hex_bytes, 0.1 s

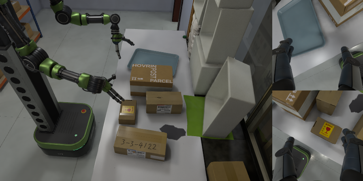R -131 900 832, 48 84 26, 47 0 -88, 126, tips 0 -75 146, 12 74 147, -12 74 147. L -86 917 1280, 51 86 -10, -63 29 -72, 126, tips 0 75 145, 12 -74 147, -12 -74 147. Camera 1845, -1 73 69, 100 1 0

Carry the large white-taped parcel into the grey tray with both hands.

8547E58378118088330008008008008008008008008008008287D883782180E8E1000800800800800800800800800800
